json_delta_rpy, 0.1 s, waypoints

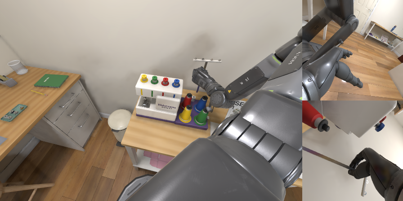R 318 -596 1029, 47 -88 -3, 88 47 -1, 5, tips 12 31 125, 18 49 121, 5 51 120, -10 38 59, -21 37 55. L -83 334 540, -77 44 -47, 51 86 -3, 96, tips 15 12 123, 21 -106 124, 4 -106 125, -13 -107 122, -28 -104 102. Base. Head -37 49. Camera 59 -49 1418, 51 -40 -76, -61 -80 1

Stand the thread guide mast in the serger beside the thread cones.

{"right": {"position": {"x": -1.9, "y": -0.4, "z": -1.7}, "rotation": {"roll": 2.6, "pitch": 0.4, "yaw": 0.7}, "grip": 0.00, "thumb": {"thumb_x": 3.0, "thumb_y": 17.0, "thumb_z": -4.9}, "index": {"index_x": 1.1, "index_y": -6.7, "index_z": -3.0}, "middle": {"middle_x": 0.1, "middle_y": -2.6, "middle_z": -1.1}, "ring": {"ring_x": -0.2, "ring_y": 0.5, "ring_z": 0.2}, "little": {"little_x": 0.3, "little_y": 0.0, "little_z": 0.1}}, "left": {"position": {"x": -0.3, "y": 0.2, "z": 0.0}, "rotation": {"roll": -0.2, "pitch": -0.3, "yaw": 0.5}}, "base": {"forward": -0.2, "left": -0.2, "turn_left": 0.0}, "head": {"pan": -0.2, "tilt": 0.0}}
